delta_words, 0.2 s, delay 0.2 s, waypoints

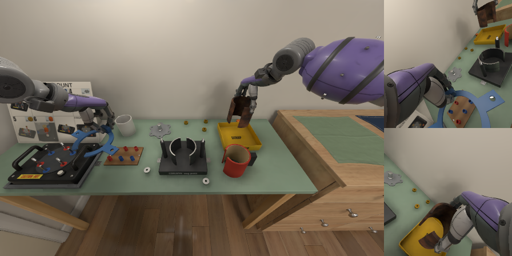R 215 278 463, -1 100 0, -26 0 97, 90, tips 15 -8 123, 21 98 125, 4 96 125, -13 92 122. L -287 283 318, 0 100 0, -42 0 -91, 8, tips 15 -35 124, 24 -57 125, 7 -58 125, -10 -43 55. Base. Head 0 42. Camera 1306, 0 67 74, 100 0 0

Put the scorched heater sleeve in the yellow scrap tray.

R right 20 down 77 away 10 cw 12 close 16t502535502i499474501m500488500r500500500 L right 0 close 8t502483494i498509497m499508496r500500500 B500500500
